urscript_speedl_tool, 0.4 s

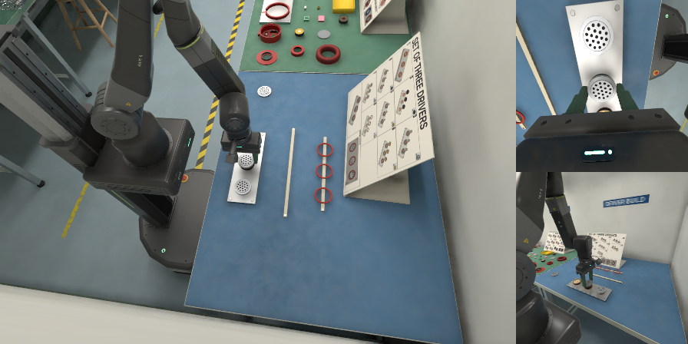R -111 787 474, 0 100 0, -99 0 14, 53. Base. Camera 840, -8 88 47, 100 9 0

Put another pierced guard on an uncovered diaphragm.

speedl(in_tool([-0.003, -0.001, 0.037, 0.00, 0.00, 0.00]), a=5)
rq_move(143)
set_base([0.000, 0.000, 0.000])
